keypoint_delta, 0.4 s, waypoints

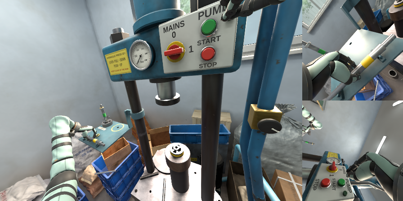R 123 -52 178, -5 23 97, -85 -52 7, 0, tips 12 33 104, 18 40 105, 4 40 105. L -451 386 529, 0 100 0, -52 0 -85, 15, tips 13 -24 104, 19 -51 105, 3 -52 105. Base. Head 43 10. Camera 1311, -6 34 94, 99 16 0

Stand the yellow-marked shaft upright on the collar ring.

R500500499t500504499i500502500m500500500 L500469500508500512493500487t504472488i498517493m501509496 B500500500 E499501
